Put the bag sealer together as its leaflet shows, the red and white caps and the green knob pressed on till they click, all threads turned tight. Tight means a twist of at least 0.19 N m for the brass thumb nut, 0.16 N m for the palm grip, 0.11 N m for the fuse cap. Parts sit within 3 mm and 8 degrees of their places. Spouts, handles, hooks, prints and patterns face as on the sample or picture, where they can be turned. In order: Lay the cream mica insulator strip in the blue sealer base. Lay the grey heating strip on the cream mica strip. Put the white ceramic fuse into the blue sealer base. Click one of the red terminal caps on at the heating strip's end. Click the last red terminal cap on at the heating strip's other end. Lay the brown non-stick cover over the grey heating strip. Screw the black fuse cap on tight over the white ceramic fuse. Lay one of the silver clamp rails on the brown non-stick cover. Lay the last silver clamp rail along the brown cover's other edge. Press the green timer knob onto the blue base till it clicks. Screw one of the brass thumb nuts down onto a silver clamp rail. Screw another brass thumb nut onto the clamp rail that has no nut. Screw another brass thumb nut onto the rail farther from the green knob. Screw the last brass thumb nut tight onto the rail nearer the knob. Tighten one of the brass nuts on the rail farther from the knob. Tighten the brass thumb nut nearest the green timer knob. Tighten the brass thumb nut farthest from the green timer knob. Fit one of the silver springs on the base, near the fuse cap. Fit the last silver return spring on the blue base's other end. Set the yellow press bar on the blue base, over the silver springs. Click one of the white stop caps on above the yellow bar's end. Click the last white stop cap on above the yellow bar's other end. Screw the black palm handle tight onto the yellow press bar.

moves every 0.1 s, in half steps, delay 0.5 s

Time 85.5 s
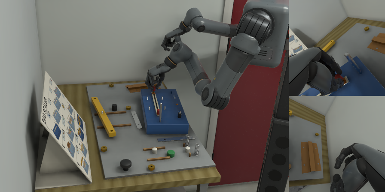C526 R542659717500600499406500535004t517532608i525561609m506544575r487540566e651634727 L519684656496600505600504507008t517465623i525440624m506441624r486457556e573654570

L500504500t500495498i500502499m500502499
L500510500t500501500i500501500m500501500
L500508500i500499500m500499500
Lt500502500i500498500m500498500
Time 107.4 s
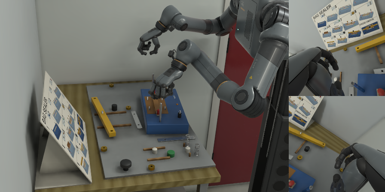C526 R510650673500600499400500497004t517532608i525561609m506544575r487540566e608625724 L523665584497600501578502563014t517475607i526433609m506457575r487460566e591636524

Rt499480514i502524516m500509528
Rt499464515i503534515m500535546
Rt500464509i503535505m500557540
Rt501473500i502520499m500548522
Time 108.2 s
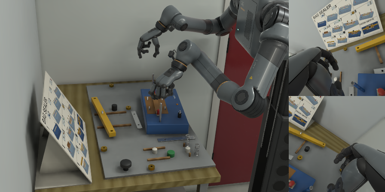C526 R510650673500600499400500497053t516507624i527590626m506561613r487540566e607625724 L523665584497600501577502563014t517475607i526433609m506457575r487460566e592636524

hold
hold
R491506491500496500500t500505502i499490502m500495500 L496496485500504500500
R480514482500490500500t500510502i498485502m500490500 L489492466500508500500
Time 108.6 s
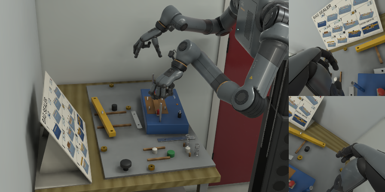C526 R510650673500600499400500497096t517488622i529606623m506606625r487540566e607625724 L523665584497600501577502563014t517475607i526433609m506457575r487460566e592636524

R465524466500484500500t500511502i499485501m500489500 L481490441500516500500
R451534454500478500500t500511501i499489500m500489500 L474488418501522498500
R443540446500472500500t500511500i499490500m500489500 L470488407501524498500e535448424
R440546444499470502500t500509500i499489500m500489500 L468488402500524500500e537440424
R442550445499470502500t500509500i499489500m500488500 L468490402500524500500e540438432
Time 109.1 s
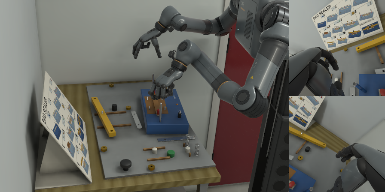C526 R509651672500600499400500495096t517489623i529601624m506604625r487540566e607625723 L522664582497600500579502562014t517475607i526433609m506457575r487460566e592636523

R443552448499472502500t500510500i499489500m500488500 L470490403500524500500
R443554448499472502500t500509500i500495500m500488500 L470490403500526500500
R444558448499472502500t500508500i500496500m500494500 L470492401498526499500
R448562450499472502500t500498499m500499499 L469492400498524499500
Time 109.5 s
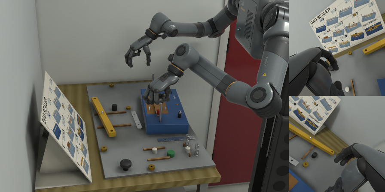C526 R498659662501600500403500477067t517504624i527585625m506590625r487540566e597627719 L516662564498600501588501548014t517475607i526433609m506457575r487460566e598628509

R451566454500474500500t500509498i499493498m500494498r500500499 L466492401500524500500
R455572460498476499500t500501500i500499500m500498500r500500501 L468494402500524500500e509440475
R462574467497478501500t500505500i500501500 L470496405500524500500
R477566478499484502500t500508499i500498500m500497500r500500499 L476500423500520500500
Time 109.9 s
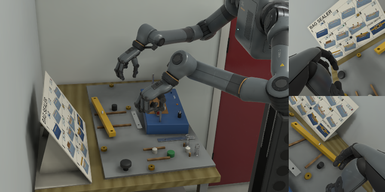C526 R485670650500600500410500456044t517514624i526574625m506575625r487540566e584628711 L509660542499600501595501530014t517475607i526433609m506457575r487460566e606614496

R490550489499492502500t500502500i500501500m500501500r500501500 L481502445500514500500
R499526497m500501500r500501500 L492502470
R501508503r500500501
hold
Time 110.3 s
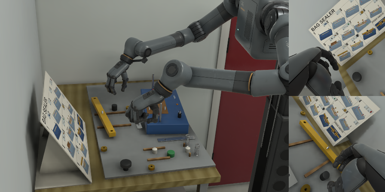C526 R474685641501600499420500440035t517519623i526570624m506572624r487540566e572627700 L502658520500600500599500511014t517475607i526433609m506457575r487460566e610601489

Ri500501500
hold
hold
R498514499502498501500
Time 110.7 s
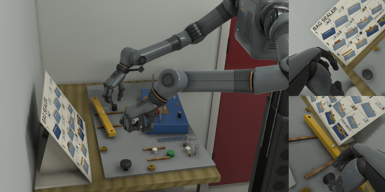C526 R472694638500600499424500435034t517522623i526571625m506572624r487541567e568627693 L498659510500600501600500502014t517475607i526433609m506457575r487460566e609596488

R498526499
R500530500
R499528502
R500522500
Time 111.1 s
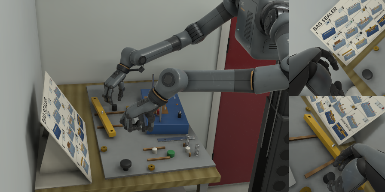C526 R472694639500600499424499435035t517521624i526573625m506572624r487540567e568627693 L499659510500600500600500503014t517475607i526433609m506457575r487460566e610596488

R501512498
hold
hold
hold
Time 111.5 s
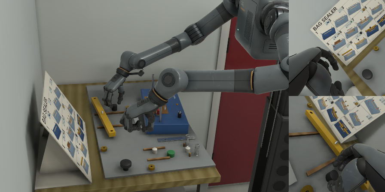C526 R471701639500600500424500435035t517521624i526573625m506572624r487540567e567628690 L499659510500600500600500503014t517475607i526433609m506457575r487460566e610596488

hold
hold
R501500503
hold
hold
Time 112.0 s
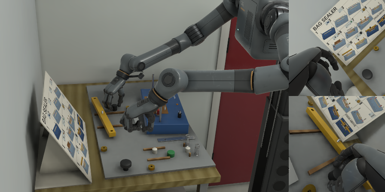C526 R472702638500600500424500435035t517521624i526573625m506572624r487540567e567628689 L499659510500600500600500503014t517475607i526433609m506457575r487460566e610596488

hold
Rt500505500i500495500m500495500
hold
Rt500505500m500495500
Rt500504500i500495500m500495500
Rt500504500i500495500m500495500
Ri500495500m500495500
Rt500499500m500495500
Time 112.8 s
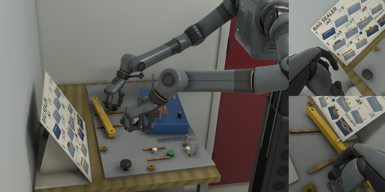C526 R472702639500600500424500435034t517522624i526572625m506572625r487540567e568629689 L499659510500600500600500503014t517475607i526433609m506457575r487460566e610596488

Rt500503499i500498499m500499499
Rt501510497i500496498m500497498r500500498
Rt501516496i500495499m500496498r500500497
Rm500495498
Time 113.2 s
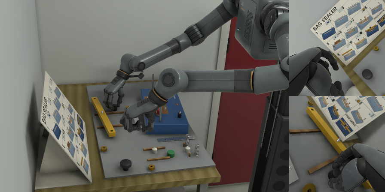C526 R472702639500600500424500435021t517527624i525565625m506565625r487540567e568628689 L499659510500600500600500503014t517475607i526433609m506457575r487460566e610596488

Rt501513497i500494499r500500497
Rt501511497i499493498m500494498r500500497
Rt501509498i500494498m500495498r500500497
Rr500500497
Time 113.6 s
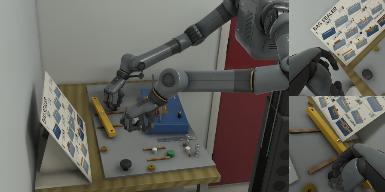C526 R472702639500600500424500435019t517527623i525564624m506563624r487540567e568628689 L499659510500600500600500503014t517475607i526433609m506457575r487460566e610596488

Rr500500497
R501490498500498500500
R505474498500494500500r500501497
R521458492500480500500
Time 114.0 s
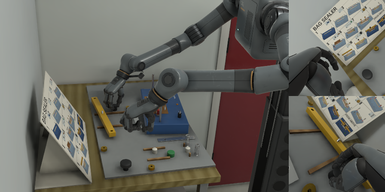C526 R472702639500600500424500435018t517530623i525564625m506563624r487540563e568628689 L499659510500600500600500503014t517475607i526433609m506457575r487460566e610596488

R546446477500460500500
R566442466500444500500t501511497r500501499
R582446460498436499500t502512497i499494498m500495498
R588454456498430499500t502514496i499493498m500494498r500501499
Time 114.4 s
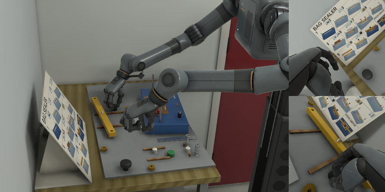C526 R472701639500600500425500434018t517529623i525564625m506563624r487540559e568628690 L499659510500600500600500503014t517475607i526433609m506457575r487460566e610596488

R591460454501428498500i499492498
R591464454501428498500t502515496m500493498
R591468454499428497500
R594472453499428497500
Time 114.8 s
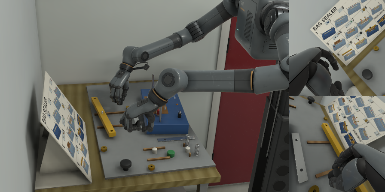C526 R483689633499600500450500413018t517529623i525564625m506563624r487542557e569625700 L499659510500600500600500503014t517475607i526433609m506457575r487460566e610596488

R597474452499428497500
R597478452501428498500
R597484452501428498500
R596490449501428498500
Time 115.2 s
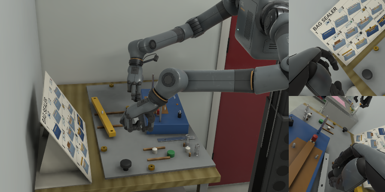C526 R500682625498600500495500400018t517529623i525564625m506563624r486543556e569622703 L499659510500600500600500503014t517475607i526433609m506457575r487460566e610596488

R596500449501430498500e474496455
R583512458501438498500
R559526472499454497500
R533526484498474499500
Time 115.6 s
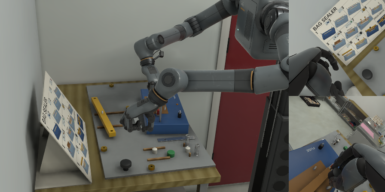C526 R521676614499600500547500412017t517530623i525564625m506563625r486543556e566621700 L499659510500600500600500503014t517475607i526433609m506457575r487460566e610596488

R511514494500490500500
Rt501510498i499493498m500495498
R499498502
hold
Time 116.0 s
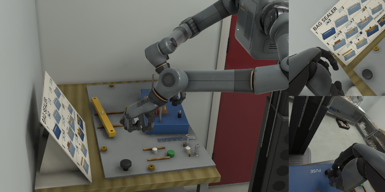C526 R542677603499600500587501450017t517530623i525564625m506563625r486543556e560621689 L499659510500600500600500503014t517475607i526433609m506457575r487460566e610596488

R501504498
R500514496
R497518497
R499516497
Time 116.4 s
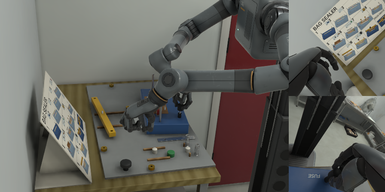C526 R545680602500600500590500457018t517529623i525564625m506563625r486543556e560622688 L499659510500600500600500503014t517475607i526433609m506457575r487460566e610596488

R500512500
R500510500
R500508500
R500506500
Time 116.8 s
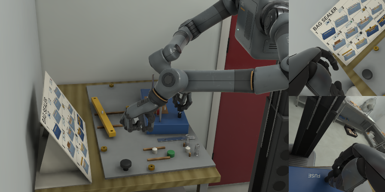C526 R545682602500600500590500457018t517529624i525564625m506563625r486543556e561622687 L499659510500600500600500503014t517475607i526433609m506457575r487460566e610596488

R500504500
hold
hold
R500500500
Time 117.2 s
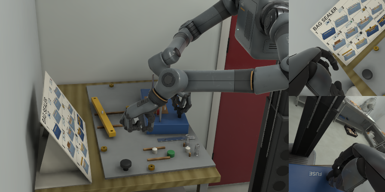C526 R545684601500600500590500457018t517529624i525564625m506563625r486543556e561623686 L499659510500600500600500503014t517475607i526433609m506457575r487460566e610596488

hold
R500500500500502500500
R502502501500506500500
R502504501500530500500
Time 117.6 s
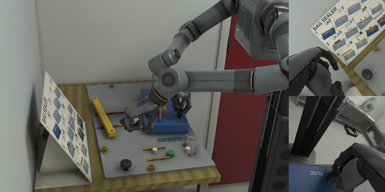C526 R545686601500600500590500457018t517529624i525564625m506563625r486543556e561623686 L499659510500600500600500503014t517475607i526433609m506457575r487460566e610596488

R502504501500570500500t501512497
R502504501500596500500t501513496m500494498
R502504501500604500500t501515496i499492498
R500504500500606500500t502516495m500493497
R500504500500606500500e602548536
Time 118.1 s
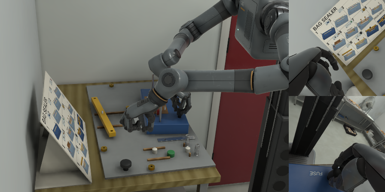C526 R545686601500600500588500452018t517529624i525564625m506563625r486543556e561623686 L499659510500600500600500503014t517475607i526433609m506457575r487460566e610596488

R500504500499606502500
R500502500499606502500
R500502500499606502500e634564451
R500504500500606500500
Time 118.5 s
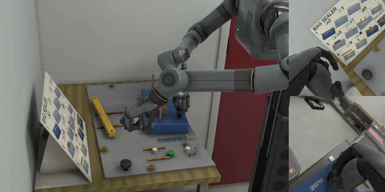C526 R545686601500600500536500407017t516529623i525564625m506563625r486543556e573629699 L499659510500600500600500503014t517475607i526433609m506457575r487460566e610596488

R500504500500606500500
R500504500502608501500e599528398
R500504500502608501500e544514417
R500504500502606501500e484508444
